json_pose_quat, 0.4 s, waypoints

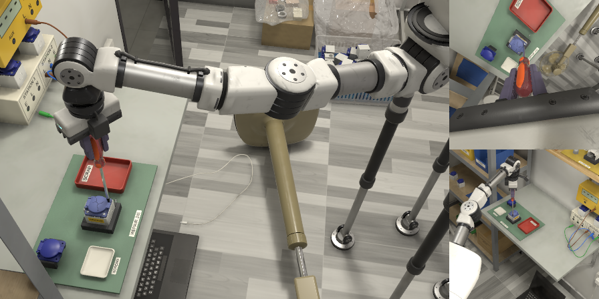R 941 -13 256, 4 0 -100, -91 -42 -4, 22. Base. Camera 883 662 1066, -18 -59 -79, -96 29 0
{"arm": {"position": [0.941, -0.013, 0.256], "rotation": [0.013, -0.841, 0.540, -0.017], "gripper": 0.022}, "base": [0.000, 0.000, 0.000]}

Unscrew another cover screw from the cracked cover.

{"arm": {"position": [0.942, -0.015, 0.266], "rotation": [0.011, -0.758, 0.652, -0.024], "gripper": 0.000}}
